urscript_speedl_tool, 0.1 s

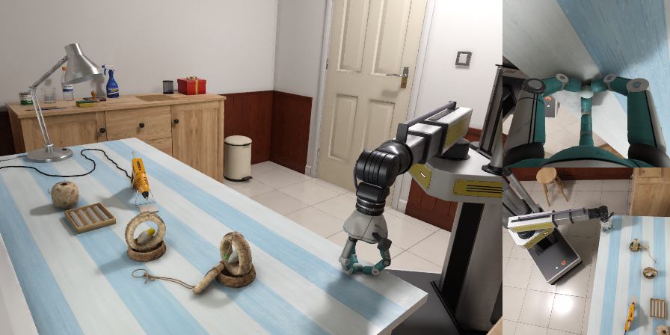R 260 497 728, -6 100 -5, -92 -3 40, 17, tips 0 -17 133, 14 8 133, -14 9 133. Camera 498, 1 33 94, 100 -4 0

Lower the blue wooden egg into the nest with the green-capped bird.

speedl(in_tool([0.000, 0.000, 0.000, 0.00, 0.00, 0.00]), a=5)
rq_move(250)
set_thumb([0.000, 0.007, -0.017])
set_index([-0.022, -0.012, -0.012])
set_middle([0.018, -0.011, -0.013])
